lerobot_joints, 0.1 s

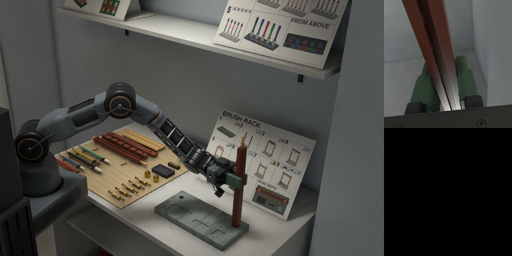R joints 58 58 81 -124 64 -33, 287 -634 205, -28 -96 0, 96 -28 0, 22. Torso joints 496. Base. Camera -915 -1003 986, 82 37 -43, 42 -91 2
{"j1.pos": 58.3, "j2.pos": 58.0, "j3.pos": 81.0, "j4.pos": -124.4, "j5.pos": 63.6, "j6.pos": -32.9, "grip.pos": 23, "t1.pos": 496.4, "forward.pos": 0.0, "left.pos": 0.0, "turn_left.pos": 0.0}

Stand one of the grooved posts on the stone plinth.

{"j1.pos": 58.4, "j2.pos": 58.1, "j3.pos": 81.0, "j4.pos": -124.5, "j5.pos": 63.7, "j6.pos": -32.8, "grip.pos": 47, "t1.pos": 496.3, "forward.pos": 0.0, "left.pos": 0.0, "turn_left.pos": 0.0}
